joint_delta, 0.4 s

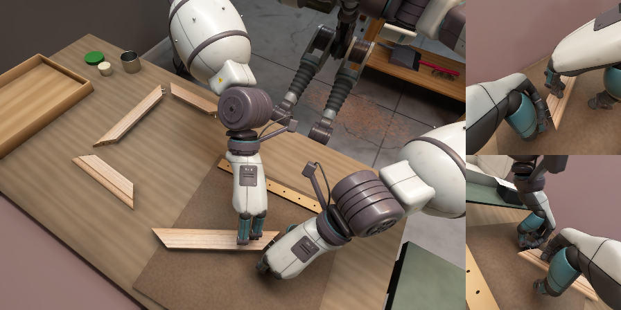R joints 148 20 -120 90 77 -35 52, 871 86 46, 10 5 -99, 85 51 11, 52, tips 22 22 153, 30 92 154, 6 96 155. L joints 138 42 -111 84 95 -48 36, 895 169 16, -16 -19 -97, -97 20 12, 0, tips 25 -49 133, 28 -66 136, 9 -56 78. Torso joints 293. Base. Camera 1097 162 640, -49 -28 -83, -53 85 3

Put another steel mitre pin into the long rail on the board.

R484482491473550483457503t500499500i499514501m501492501 L514483482494473484507500t502485491i503515490m500500500 T498 B500500500
